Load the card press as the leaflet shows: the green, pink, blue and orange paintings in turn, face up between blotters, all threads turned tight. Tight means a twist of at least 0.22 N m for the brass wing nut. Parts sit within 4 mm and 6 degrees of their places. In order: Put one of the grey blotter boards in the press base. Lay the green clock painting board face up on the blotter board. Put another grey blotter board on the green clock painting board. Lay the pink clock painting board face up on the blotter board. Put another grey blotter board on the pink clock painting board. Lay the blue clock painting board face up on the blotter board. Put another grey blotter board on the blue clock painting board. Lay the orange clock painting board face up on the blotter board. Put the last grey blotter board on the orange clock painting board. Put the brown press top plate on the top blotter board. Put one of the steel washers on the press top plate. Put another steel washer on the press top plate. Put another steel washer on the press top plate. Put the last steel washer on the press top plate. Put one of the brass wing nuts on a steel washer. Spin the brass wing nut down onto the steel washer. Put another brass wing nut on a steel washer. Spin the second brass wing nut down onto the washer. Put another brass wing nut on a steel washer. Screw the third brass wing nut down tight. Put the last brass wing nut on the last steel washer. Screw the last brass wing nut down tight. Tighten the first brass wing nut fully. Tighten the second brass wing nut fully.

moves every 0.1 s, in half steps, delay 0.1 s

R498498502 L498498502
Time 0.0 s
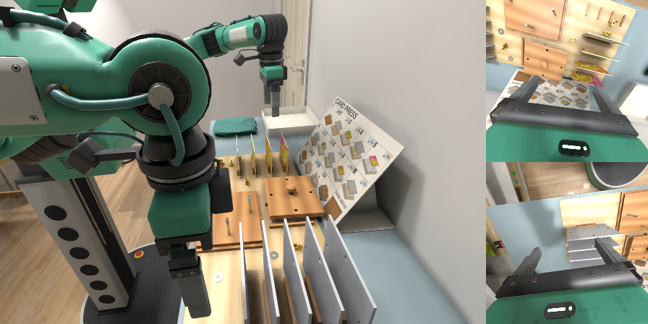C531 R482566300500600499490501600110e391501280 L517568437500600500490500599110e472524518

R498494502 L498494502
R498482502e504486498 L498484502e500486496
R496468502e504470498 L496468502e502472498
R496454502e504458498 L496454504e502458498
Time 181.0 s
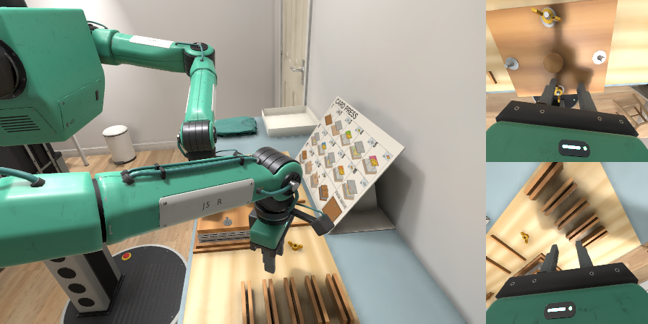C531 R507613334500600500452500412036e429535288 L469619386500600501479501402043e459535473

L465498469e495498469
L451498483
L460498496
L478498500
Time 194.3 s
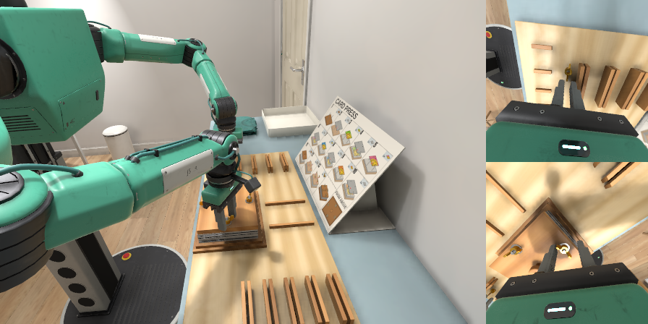C531 R482618368500600500453500412042e433541293 L479629468500600501600500495012e443536545

R482498456
R458500472
R444500493
R444500517
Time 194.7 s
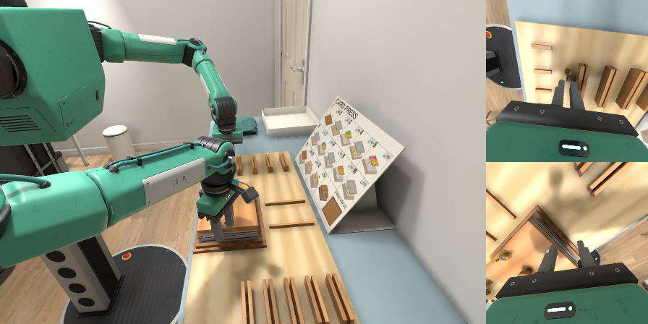C531 R477618361501600500453500412042e427539287 L479629468501600501600500496012e443536545

R452500536
R477500550
R503498551
R529498537
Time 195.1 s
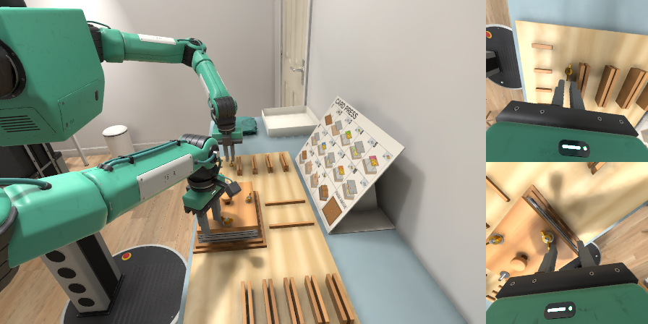C531 R472618369501600499453500412042e430542290 L479629468501600501600499495012e443536545

R544498518e530498525
R551498493
R547496472
R528498456
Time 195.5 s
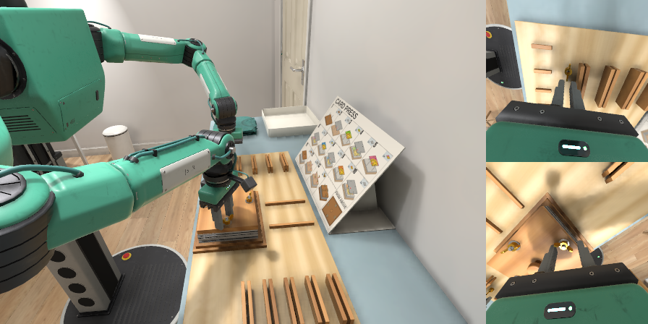C531 R480618370500600500453500412042e434541293 L479629468501600501600500495012e443537545

R507498450
R478498460
R456498476
R446500499
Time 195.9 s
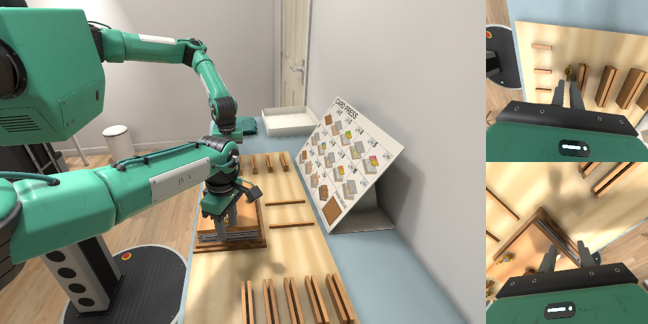C531 R479618361501600500453500412042e428539288 L479629468500600501600500496012e443536545

R448500517
R466500519
R485498513
R496498504
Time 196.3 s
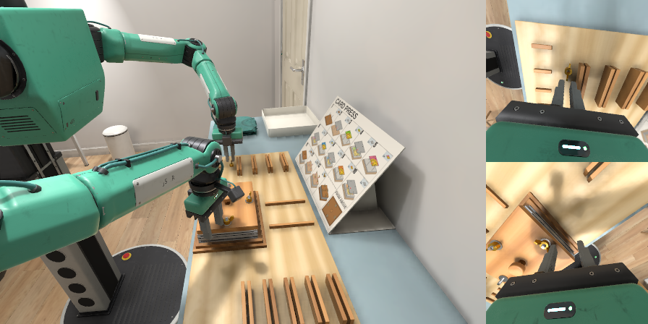C531 R473619363501600500453500412042e426540287 L479629468501600501600499495012e443536545

hold
R498496502
R498484504
R500470504
R507468511
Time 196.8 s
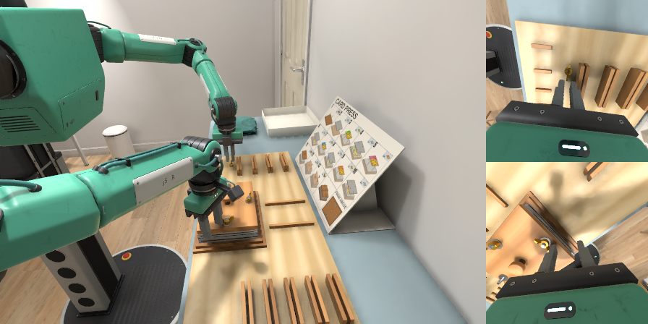C531 R472617363501600499453500412042e426539286 L479629468500600501600500495012e443537545

R516476520
R525488531
R533498535500502500497
R529508533
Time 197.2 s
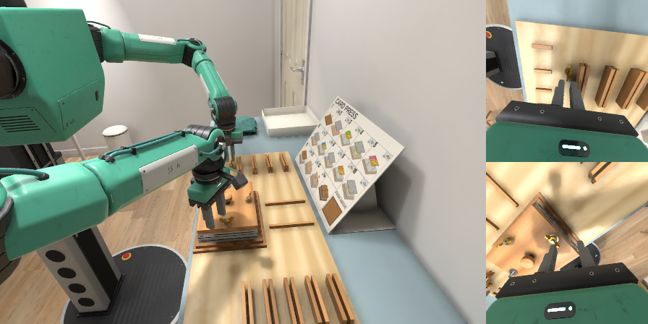C531 R477613368501600500453500412042e432540291 L479629468501600501600500496012e443537545

R518518522e524506524
R507526511
R500526502500502498497
R498518500500520498497
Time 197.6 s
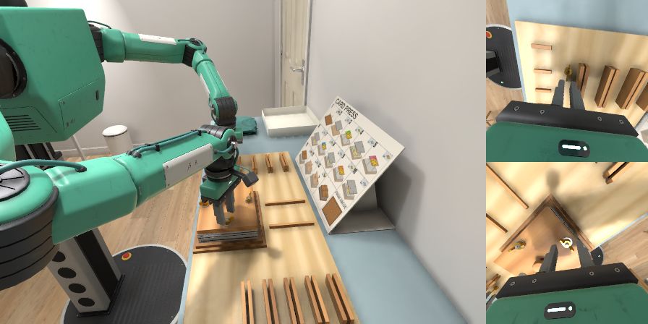C531 R481618372500600500452500412038e435541294 L479629468501600501600500495012e443536545

R498506500500544500497
R498500502500572500497
R498498502500594498497
R498498502502604500497
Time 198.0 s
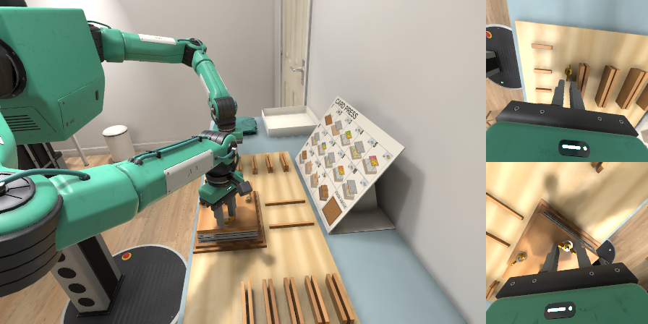C531 R481619372501600499428500430033e434543295 L479629468501600501600500495012e443536545

R498498502502606500497e498514504
R498498502500606500497
R498498502500606500497
R498498502500608500497
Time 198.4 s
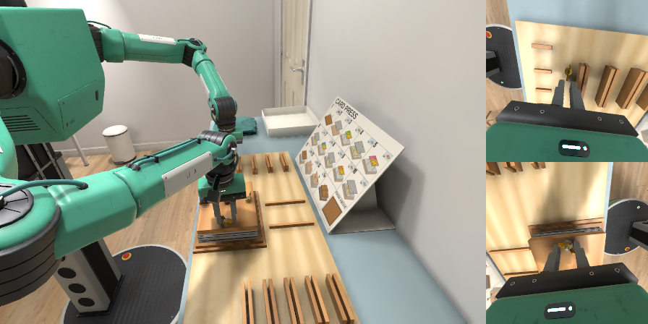C531 R480619372501600500400501499028e432547294 L479629468501600501600500495012e443536545

R498498502500608500497
R498498502500606498500e496516504
R498498502502606498497
R498498502502606500500
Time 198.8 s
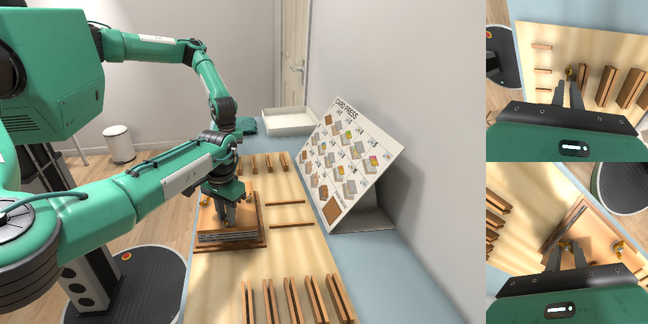C531 R481619372501600499428501570024e431551295 L479629468501600501600500495012e443536545

R498498502502606500497
R498498502500606500500e495518506
R496498502500606500497
R496498502502608500500
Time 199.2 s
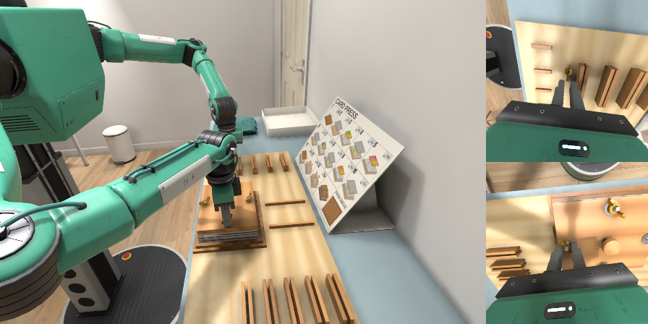C531 R481619372501600499507501600018e429556296 L479629468501600501600500495012e443536545

R496498502502608500497
R496498504502606500500e493520505
R498498504502602500497
R498498504502584500500
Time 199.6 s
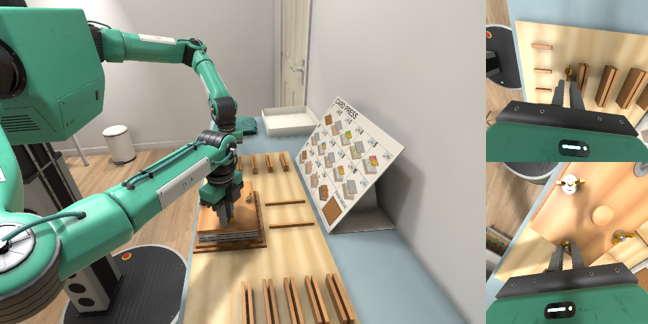C531 R481619371501600500575499567016e427560296 L479629468501600501600500495012e443536545

R498498504502562500500
R498498504500534500500
R498498502500516500500
R500498502500508500497
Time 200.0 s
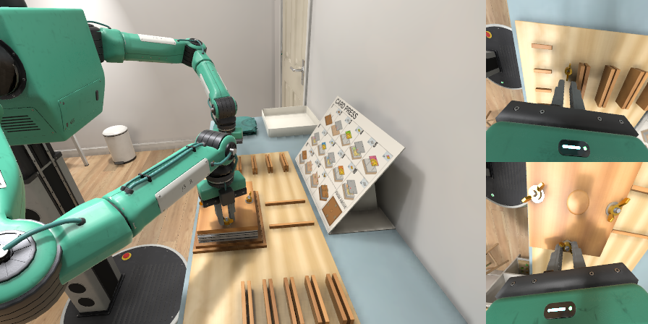C531 R480619372501600499593499537020e426562297 L479629468501600501600499495012e443536545

R498498502500500500500
hold
hold
hold
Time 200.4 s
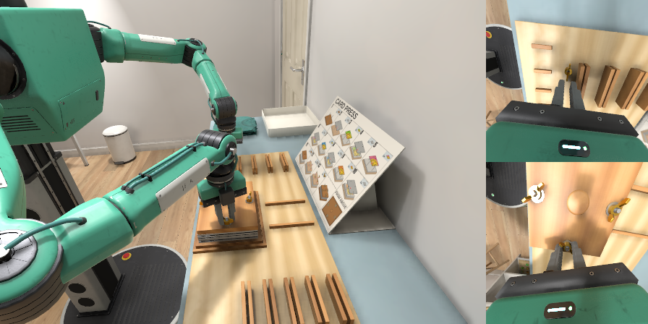C531 R480619372501600499593500538020e426562297 L479629468501600501600500495012e443536545

hold
R498498502500502500518 L498504500
L498512500
R498496500 L498522500
R498494500 L498524500498500500500
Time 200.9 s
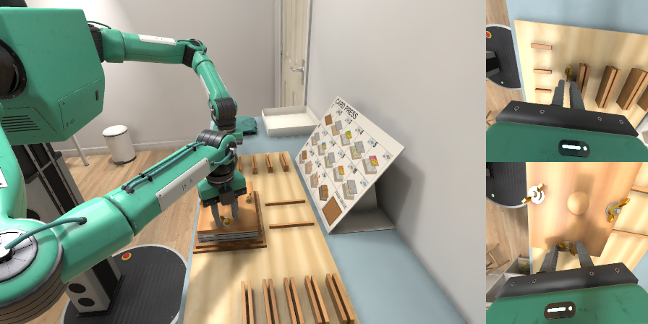C531 R480619372501600499593500537038e426562297 L479631468500600501600500495012e443538544

R500482498500496500500 L498522500
R502470496500488500500 L496516500
R507464491500470500500
R514464483500450500500 L498500500500500500488
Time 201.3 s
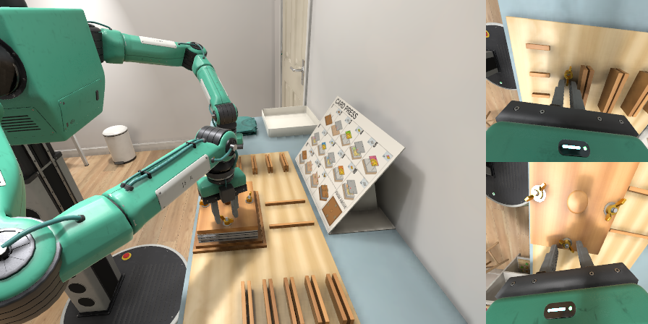C531 R481616371501600499591500541038e426561296 L478635467500600500600500495012e443540544

R520474476500426500500
R525486470500408500500
R527492468500398500500
R529494467500396500500e509468491
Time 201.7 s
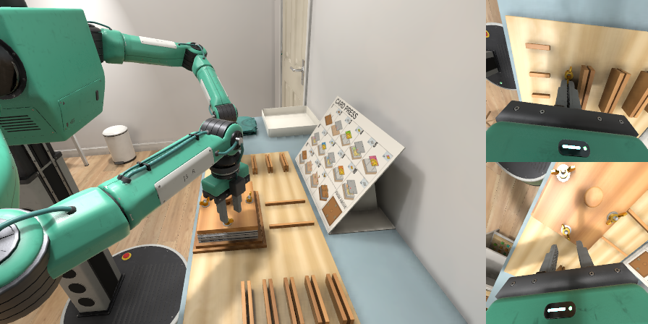C531 R485611367501600500561500580038e427555294 L478635467500600500600500495003e443540543

R529496467500394500500 L498490502
R527498466500394500500 L498478498
R527502468500396500500 L499460486
R527504470500398498500 L497446470500502500500
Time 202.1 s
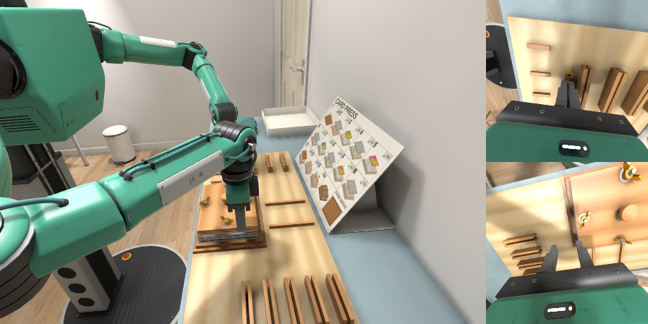C531 R491611360500600500488500599038e428549292 L478633467500600500600500495003e443539544

R523508474500410498500 L497440445500506500500e527476466
R518508478498426500500 L497438421500506500500e537474449
R511506485498450500500 L497438401500508500500e543480432
R505502492500472498500 L498444393500508500500e544486418
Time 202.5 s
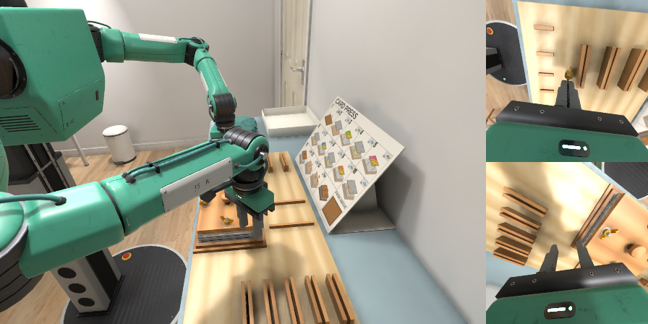C531 R497612354500600500430500572038e429547291 L478622456500600500600500493003e448534538

R500500498500488498500 L497450389500508500500e543486410
R498498500 L497452387500508500500
L497464387500508500500
L497476389498508500500
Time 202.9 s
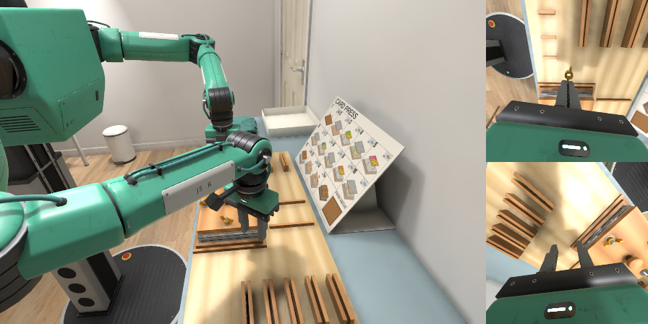C531 R498613353501600500421501562038e429547291 L478611433500600500599500487003e456531520

L498490399498508498500
L498496415500506498500
L497500443500504500500
L497500468
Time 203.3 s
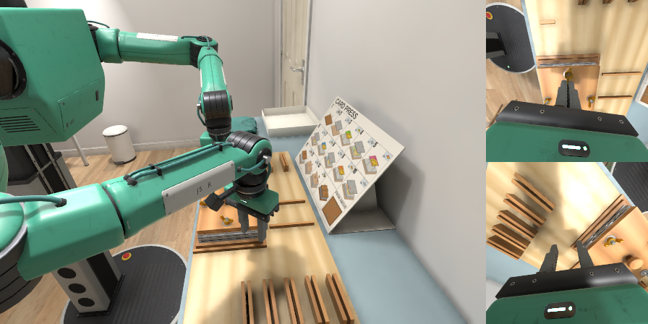C531 R498613352501600500422501562038e429547291 L478608410500600501598500481003e461532497

hold
L498498498
hold
L498498502
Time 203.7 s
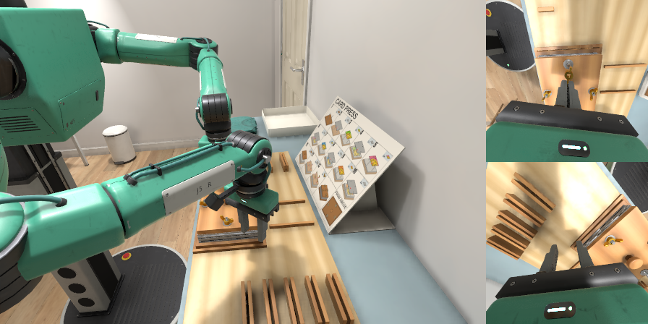C531 R497613353501600500422501562038e429547291 L478608407500600500598500481003e461533496

hold
hold
L498498504
L500498504
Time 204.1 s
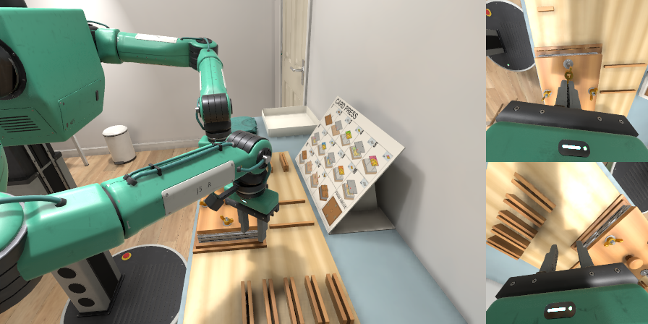C531 R497613353501600500422501562038e429547291 L478608407500600500598500481003e461533496

L500498504
hold
hold
L497504506
L497510510
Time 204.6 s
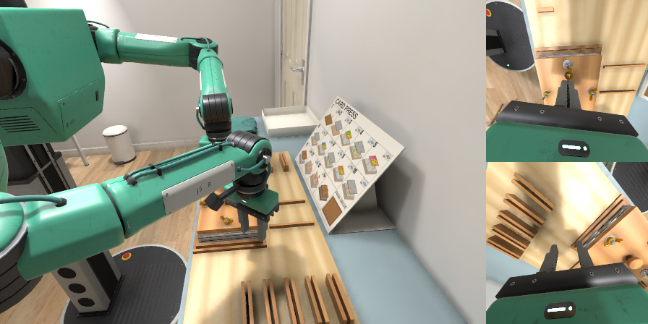C531 R497613353501600500422501562038e429547291 L478608407500600500598500481003e461533496

L497518514
L497520514
L497516510
L498512504
